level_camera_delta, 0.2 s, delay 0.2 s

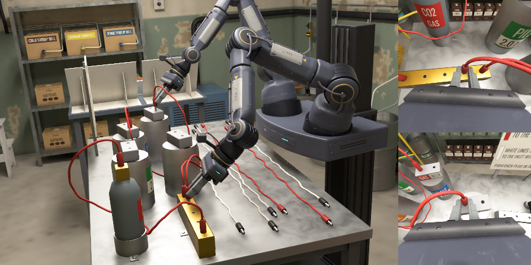R -193 400 1680, -64 71 -29, -41 0 91, 15. L -61 546 1140, -70 71 -5, -8 0 100, 15. Base. Camera 1447, -2 31 95, 100 7 0

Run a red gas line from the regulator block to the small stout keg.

R500508499500500500485 L500509500500500500485 B500500500
